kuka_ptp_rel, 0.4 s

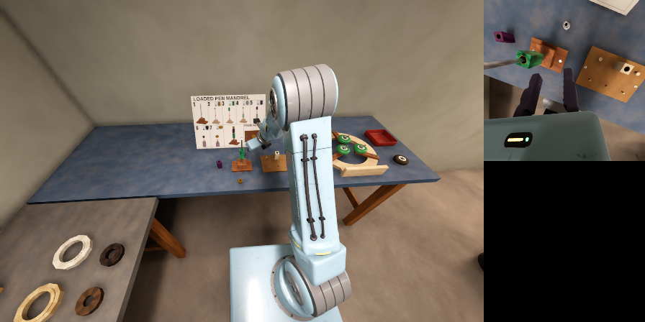R joints -16 30 -18 113 54 30 90, 598 69 970, 40 25 -88, 52 -86 -1, 36. Torso joints 521. Camera 19 179 1507, 67 -5 -74, -7 -100 0

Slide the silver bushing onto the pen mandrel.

PTP_REL {A1 6.53, A2 7.90, A3 4.23, A4 -11.67, A5 -9.44, A6 11.90, A7 -12.67}
